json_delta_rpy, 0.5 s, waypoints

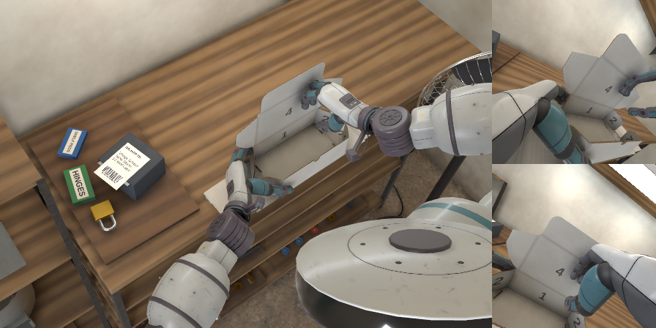R 531 -470 1011, 46 -5 -89, 88 -10 46, 40, tips 21 28 153, 30 88 155, 6 88 154. L 534 -329 900, -8 -91 -41, -99 11 -4, 119, tips 22 14 150, 29 -132 149, 7 -129 155. Base. Camera 26 310 2158, 37 -40 -84, -68 -74 5

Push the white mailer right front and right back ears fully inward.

{"right": {"position": {"x": 41.5, "y": -48.3, "z": -5.2}, "rotation": {"roll": -0.5, "pitch": -2.8, "yaw": -0.3}, "grip": 0.34, "thumb": {"thumb_x": 0.2, "thumb_y": 0.4, "thumb_z": -0.3}, "index": {"index_x": 0.0, "index_y": -0.3, "index_z": -0.2}, "middle": {"middle_x": 0.2, "middle_y": 1.2, "middle_z": 0.6}}, "left": {"position": {"x": 0.4, "y": -0.6, "z": -1.2}, "rotation": {"roll": 0.0, "pitch": 0.3, "yaw": -0.1}, "grip": 0.94, "thumb": {"thumb_x": -2.6, "thumb_y": -7.0, "thumb_z": 1.0}, "index": {"index_x": 0.9, "index_y": 1.6, "index_z": 0.5}, "middle": {"middle_x": -1.2, "middle_y": 15.8, "middle_z": 0.9}}, "base": {"forward": -0.1, "left": 0.1, "turn_left": 0.0}}
